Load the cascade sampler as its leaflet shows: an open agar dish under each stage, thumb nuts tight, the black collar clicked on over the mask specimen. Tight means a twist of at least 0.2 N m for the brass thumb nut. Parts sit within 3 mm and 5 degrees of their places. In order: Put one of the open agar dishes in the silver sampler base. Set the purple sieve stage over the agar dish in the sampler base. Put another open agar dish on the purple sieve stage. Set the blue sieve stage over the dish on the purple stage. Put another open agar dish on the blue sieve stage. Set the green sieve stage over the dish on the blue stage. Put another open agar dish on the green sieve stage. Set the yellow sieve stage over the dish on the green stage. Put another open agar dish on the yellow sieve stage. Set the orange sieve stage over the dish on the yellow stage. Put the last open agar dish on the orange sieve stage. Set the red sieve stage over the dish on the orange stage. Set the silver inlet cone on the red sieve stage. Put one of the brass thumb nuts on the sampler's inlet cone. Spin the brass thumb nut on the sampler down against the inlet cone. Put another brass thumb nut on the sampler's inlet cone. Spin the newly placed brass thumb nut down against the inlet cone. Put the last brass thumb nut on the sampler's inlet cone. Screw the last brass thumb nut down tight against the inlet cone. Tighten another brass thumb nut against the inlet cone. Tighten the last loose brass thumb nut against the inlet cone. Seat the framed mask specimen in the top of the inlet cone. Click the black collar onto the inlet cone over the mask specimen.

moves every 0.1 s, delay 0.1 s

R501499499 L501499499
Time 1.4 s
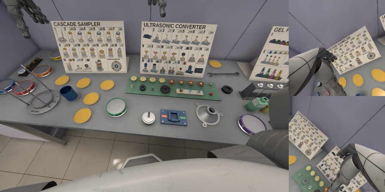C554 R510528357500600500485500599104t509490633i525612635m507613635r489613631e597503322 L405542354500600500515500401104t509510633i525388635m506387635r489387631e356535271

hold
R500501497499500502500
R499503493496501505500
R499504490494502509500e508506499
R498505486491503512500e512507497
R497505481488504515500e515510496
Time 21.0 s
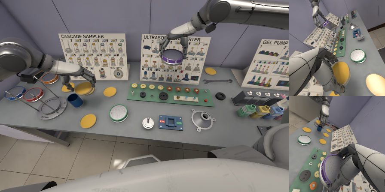C554 R536579367500600500407500536097t509495634i526608636m507608636r489604631e630528305 L425601334500600500408500460079t511497634i525402635m507400635r489406631e350565257

R500477499t496531502e499479501 L501478499t499478499e501479502
R500478499t496530502e499480501 L500479499t499478499e501480502
R500478499t496530502r501497501e499481501 L500479499t499478499e501482502
R500479498t496530501i497482502e499482501 L500479499t499478499e501483502
R501482498t496530501r501496501e500484501 L500482498t499478499e501484501
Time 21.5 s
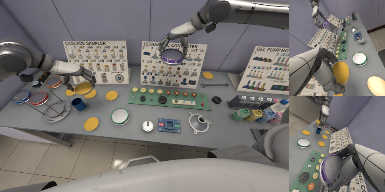C554 R536579367500600500407500536097t509494634i525608636m507608636r489604632e630528305 L425601334500600500408500460079t511497634i525402635m507400635r489406631e350565257

R501480499t496530502m501490500r501497500e499482502 L500480498t499478499e501482501
R500478499t496531502e499480502 L501479499t499478499e501480502
R500479499t496531502e499480502 L501480499t499478499e501481502
R500485498t496531502i498484503r500497500e499483502 L500485499t499478499e501484501
R500491499t496531502e499490502 L500491499t499478499
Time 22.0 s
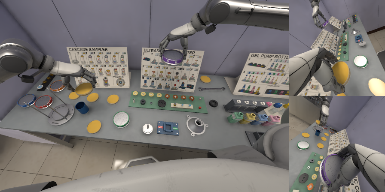C554 R536580367500600500407500536097t509494634i525607636m507608636r489604632e630528305 L425602334500600500408500460079t511497634i525402635m507400635r489406631e350565256

Rt496531502r501496500 Lt499478499
Rt496530502 Lt499478499
Rt496530502r501497500 L500498499t499478499
Rt496531502 Lt499478499
Rt496531502 Lt499478499
R500498498t495531502 Lt499478499 B501503500
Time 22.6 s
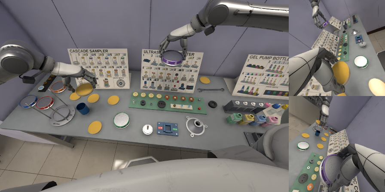C554 R536581367500600500407500536097t509494634i525608636m507608636r489604631e630528305 L425603334500600500408500460079t511497634i525402635m507400635r489406631e350565256

Rt495530502 Lt499478499 B504512500
Rt495530502 Lt499478499 B509526500
Rt495530502 Lt499478499 B514539500
Rt495531502 Lt499478499 B517548500
Rt495531502 Lt499478499 B519554500
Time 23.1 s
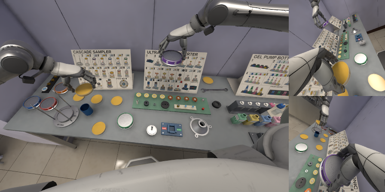C554 R535581367500600500407500536097t509494634i525608636m507608636r489604631e624528307 L424602334499600500408499460079t511497634i525402635m507400635r489406631e345565257

Rt495530502 Lt499478499 B519556500
Rt495530502 Lt499478499 B518553500
Rt495530502 Lt499478499 B515545500
Rt495530502 Lt499478499 B512534500
Rt495530502 Lt499478499 B507521500
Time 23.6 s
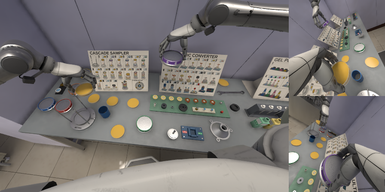C554 R537581366501600500407501536097t509494634i525608636m507608636r489604631e629528305 L426603334500600500408500460079t511497634i525402635m507400635r489406631e349565256

Rt495530502 Lt499478499
Rt495530502 Lt499478499
Rt495530502 Lt499478499
Rt495530502 Lt499478499
Rt495530502 Lt499478499
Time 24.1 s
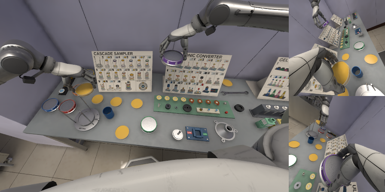C554 R537581366500600500407500536097t509494634i525608636m507608636r489604631e629528305 L425602334500600500408500460079t511497634i525402635m507400635r489406631e350565256

Rt495530502 Lt499478499
Rt495530502 Lt499478499i499513500
Rt495530502 Lt499478499
Rt495530502 Lt499478499
Rt495530502m500490501 Lt499478499
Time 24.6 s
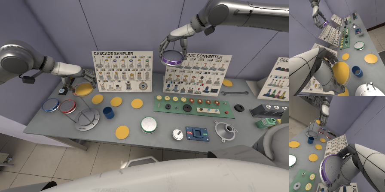C554 R536581366501600500407501536097t509494634i525608636m507608636r489604631e630528305 L425603334500600500408500460079t511497634i525402635m507400635r489406631e351565256

Rt495530502 Lt499477499
Rt495530502 L496500497500502500500t499477499
Rt495530502 L493500494500504500500t500478499
Rt495530502 L488500490500507500500t500478499
Rt495530502 L482500487500511500500t500478499m500508499
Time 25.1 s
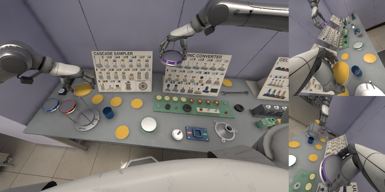C554 R536581366500600500407500536097t509494634i525608636m507608636r489604631e630528305 L424603333500600500408500462079t511497634i526403635m507400635r489406631e350565255

Rt495530502 L477502484500514499500t500478499
Rt495530502 L474503482500515499500t500477499
Rt495530502 L473505482500516500500t500478500m500507500
Rt495530502 L475508483500516500500t500478500i498512501
Rt495530502 L481512487499514500500t500478500
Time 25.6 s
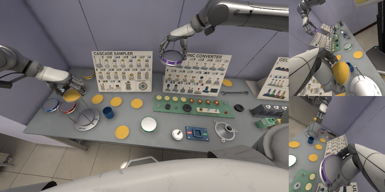C554 R536581367500600500407500536097t509494634i525608636m507608636r489604631e630528305 L413604326501600500401501484079t511497634i526403635m507401635r489406631e347562247

Rt495530502 L487516490499511500500t500478499
Rt495530502 L493518494499508500500t500478499i498513500
Rt495530502 L496521496500505501500t500478499
Rt495530502 L498528498t500478499
Rt495530502 L500536498t500477499
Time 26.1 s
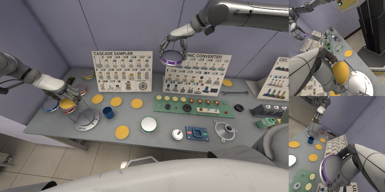C554 R536581367500600500407500536097t509494634i525608636m507608636r489604631e630528305 L405612321502600500400502505079t511497634i525402636m507400635r489406631e347565245

Rt495530502 L501541498500500500500t500477499
Rt495530501 L500541499t500477499
Rt495530501 L500541499t500478499
Rt494530501m501490500 L500538499t500478499
Rt494530502 L501531498t500478499
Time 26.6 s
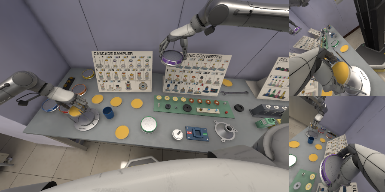C554 R536581367500600500407500536097t509495634i525608636m507608636r489604631e630528305 L405635321502600500400502506079t511497634i525402636m507400635r489406631e350577245

Rt494530502 L501522499t500477499
Rt494530502 L501512499t500477499
Rt494530502 L500503499t500477499
Rt494530501 Lt500477499i499513500
Rt494530501 Lt500477499
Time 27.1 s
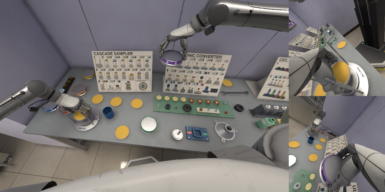C554 R536581367500600500407500536097t509494634i526607636m507608636r489604631e630528305 L405646321501600500400501506079t511497634i525402636m507400635r489406631e352583245

Rt494530502 Lt500477499
Rt494530502 Lt500477499
Rt494530502 L500500499t500477499
Rt494530502i497484502 L500509499t500477499
Rt494530502 L499520500t500477499
Rt494530502 L499525501t500477499e506512505
Rt494530501i498485502 L499526500t500477499
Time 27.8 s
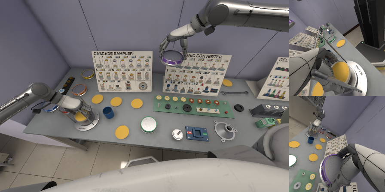C554 R536581367500600500407500536097t509494634i525607636m507608636r489604631e630528305 L405652321502600500400502506079t511497634i525403636m507401635r489406631e353585245

Rt494530501 L499520500t500477499
Rt494530501 L500514498t500477499
Rt494530502r500497501 L500506499t500477499
Rt494530502 Lt500477499
Rt494529502r501496501 Lt500477499
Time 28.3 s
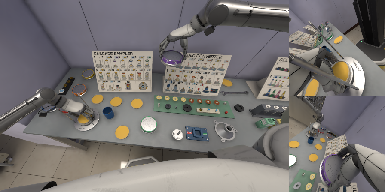C554 R536581367500600500407500536097t509495634i526607636m507608636r489604631e630528305 L404660321502600500400502506079t511497634i525403636m507401635r489406631e355589245

Rt494530502 L501499499t500477499
Rt494530502 Lt500477499
Rt494530502 Lt500477499
Rt494530502 Lt500477499
Rt494530502 Lt500477499
Rt494530502 L501499499t500477499
Rt494530502 Lt500477499
Rt494530502 Lt500477499
Rt494530502 Lt500477499
Rt494530502 Lt500486500i499508500m500505499r500501500
Rt494530502 Lt500498500i500501500m500501500r500501500
Rt494530502 Lt500501500i500499500m500499500r500499500
Rt494530502m500490501
Rt494530502 Lt500500501i500499500m500499500r500498500
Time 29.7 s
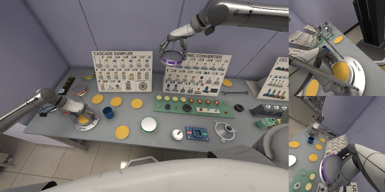C554 R536581367500600500407500536097t509494634i526607636m507608636r489603632e630528305 L404660322501600500400501506083t510499633i525401636m507400635r489405631e355589245

Rt494530502 Lt500500501i500499500m500499500r500498500
Rt494530501m500490500r500497500 Lt500503500i500496500m500496500r500495500
Rt494530501 Lt499505499i500494500m500495500r500491500
Rt494529501 Lr500491500
Rt494529502r501496501 Lt500502500i499498500
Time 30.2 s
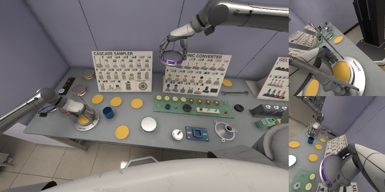C554 R536581367500600500407500536097t509494634i525607636m507608636r489604632e630528305 L404660322501600500400501506089t510502634i526397636m507396635r489400632e355589245

Rt494529502
Rt494529502
Rt494530502r501498500
Rt494530502
Rt494530502
R496499497t494530502r500497500 L500495499
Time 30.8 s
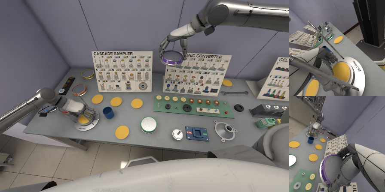C554 R536581367500600500407500536097t509494634i526607636m507608636r489604632e630528305 L404660322501600500400501506093t510504634i525395636m507394635r489394632e355589245

R486501494t494529502 L500484499
R474503489500499500500t494530502 L500470499
R460505485500498500500t494530502 L500457499
R451506482501497500500t494530502 L500448498
R448506480t494530502 L500445499
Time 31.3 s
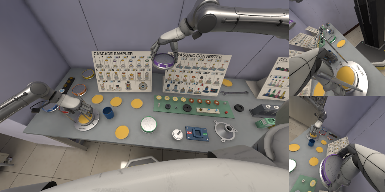C554 R523583362501600499406501534097t509494634i525607636m507608636r489604632e625530311 L404646322501600500400501506093t510504634i525395636m507394635r489394632e352584245

R448507479500498501500t494530502e467507529 L500444499
R449507480500497501500t494530502 L500444499
R448506480t494530502 L500445499499499500500
R448507480501498501500t494530501 L501450499499496499500e495473502
R448507480501497501500t494530501 L498458501499491499500
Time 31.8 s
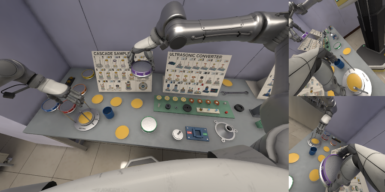C554 R495587352501600500405501530097t509494634i525607636m507608636r489604632e608534326 L404617321501600500400501504093t510504634i525395636m507394635r489394632e348568245

R449507480t494529502 L491467505500486500500
R449507480500498501500t494529502r501496500 L484479508500483500500
R448506480500497501500t494529502 L477495512500481500500
R449506481t494530502e447507514 L472506514500481500500
R449507481501498501500t494530502 L470510515500481500500
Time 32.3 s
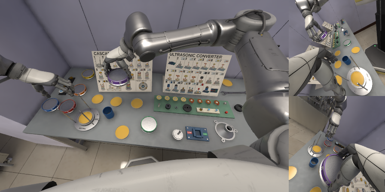C554 R470591343501600500403501526097t509494634i525607636m507608636r489603632e583540338 L398605325501600500402501479093t510504634i525395636m507394635r489394632e346558240

R449507481501498501500t494530502 L469510514500481500500
R449506481500498501500t494530502 L470510513501482501500
R450507481500497501500t494530502 L470510513501482501500
R450507481t494530502 L469510513501481501500
R449506481501498501500t494530502 L469511512500481501500
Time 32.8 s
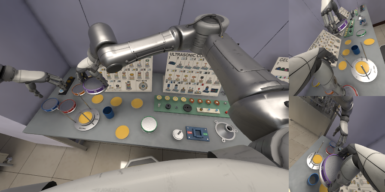C554 R439595333501600500402501522097t509494634i525607636m507608636r489603632e555544342 L380611334501600500417501444093t510504634i525395636m507394635r489394632e346557236

R449506481501498501500t494530502 L469510511500481501500
R449508481501498501500t494529502e446504488 L469510511501481501500
R450511481500498501500t494529502e448505485 L468510511501481501500
R458519484500498501500t494530502 L468510510500482501500e501504502
R471532489501498502500t494530502 L468510510500482501500e501503503
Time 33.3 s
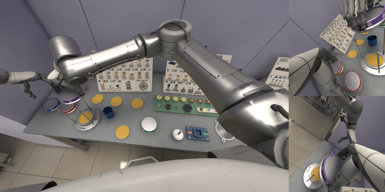C554 R414600324501600500402501518097t509494634i525607636m507608636r489603632e526547337 L364616340501600500438501421093t510504634i525395636m507394635r489394632e346558235

R486543495t494529502 L469509510501481501500
R497549498t494529502 L470511509500481501500
R501549501500500501500t494529502 L469509508500482502500
R502550500t494529502 L469509508501482502500
R502546500t494529502 L472508506501484501500
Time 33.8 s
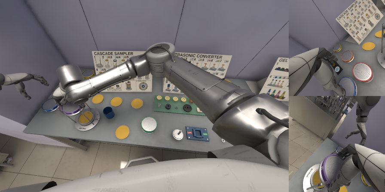C554 R405626321500600500401500516097t509494634i525607636m507608636r489603632e518562332 L345623346501600500471500404093t510504634i525395636m507394635r489394632e346561236

R502537499t494529502 L477507504500487501500
R502524500t494529502 L484505503500490501500
R502510499t494529502
R502502499t494529502
Rt494529502
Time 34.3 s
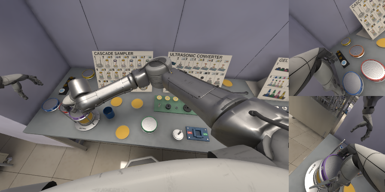C554 R406640321500600500401500516097t509494634i525607636m507608636r489603632e518574329 L336626349501600500489500401093t510504634i525395636m507394635r489394632e347563238

Rt494529502 L501499499
Rt494529502
Rt494529502 L501499499
Rt494529502
Rt494529502
R503497499t494529502 L502497499
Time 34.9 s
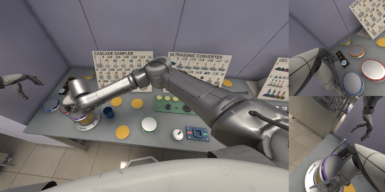C554 R406640321500600500401500516097t509494634i525607636m507608636r489603632e518575329 L336626349500600500489500401093t510504634i525395636m507394635r489394632e347564238

Rt494529502
Rt494529502 L502498499
Rt494529502
Rt494529502
R501499499t494529502
R502506499t494529502
R502515499501500500500t494529502e496507496
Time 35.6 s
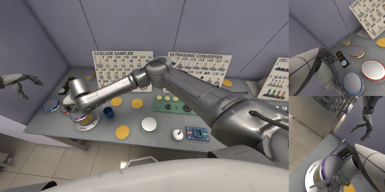C554 R406640321500600500401500516097t509494634i525607636m507608636r489603632e518575329 L336626349500600500489500401093t510504634i525395636m507394635r489394632e347563238

R501525498502500500500t494529502
R501531499t494529502
R501529499501500500500t494529502
R502522499502500500500t494529502
R502514499t494529502
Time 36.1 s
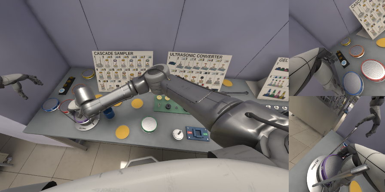C554 R406653321501600502401500516097t509494634i525607636m507608636r489603632e517582325 L336626349500600500489500401093t510504634i525395636m507394635r489394632e347563238

R501509499t494529502
R501505499t494529502
Rt494529502
Rt494529502
Rt494529502
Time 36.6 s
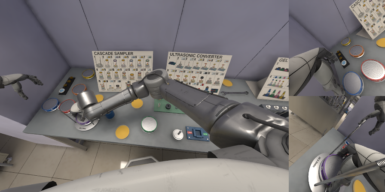C554 R406658322500600503401500516097t509494634i526607636m507608636r489603632e517586324 L336626349500600500489500401093t510504634i525395636m507394635r489394632e347563238

Rt495525502i498487502m500492500
R501499499t497510501i499495501m500497500r500499500
Rt500499500i500501500m500500501r500501500
Rm500501500
R501499499m500501500r500501500
Rt500501500i500501500r500501500
Rt500499500i500502500m500502500r500503500
R501499499t500498499i500503499m500504499r500504500
Rt500498499m500503499
R501498499t500501501i499501500m499500500r500504500 Lt500501500i500498500m500499500r500499500
R502490499t500505502i499500500r500501500 L501505499t499504500i500495500m500495500r500495500
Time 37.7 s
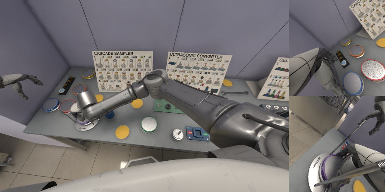C554 R406658321500600503401500516104t509488632i526611635m507613635r489608632e517586324 L336626349500600500489500401093t510504634i525395636m507394635r489394632e347563238

R502478499t500515504i499494502m500495501r500498500 L500514499t499507499i500492499m500492500r500492499
R501463499t500525504i499487503m500493501r500501500e497475510 L499527499t499509497i500491497m500490498r500490497
R501451499t500524503i499488503m500493500e498465513 L499539499t499507497i500493497m500493497r500492497
R501445499t498489497i500506498m500503499 L500544498
R501443499 L501544498500499501500i500494497
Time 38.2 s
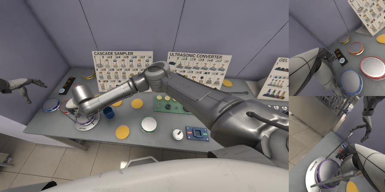C554 R406645321500600504401500516075t512512637i524600638m506605636r489610632e517577328 L335637349501600500489500401104t508513632i524387634m507383634r489383629e348570240

R501442499 L501534499t500501499i500496497
R501442499 L501524499
R502446504499501499500e499462506 L502512498i501496498
R504452512499503500500e502465506
R506477525499505500500 L502499499
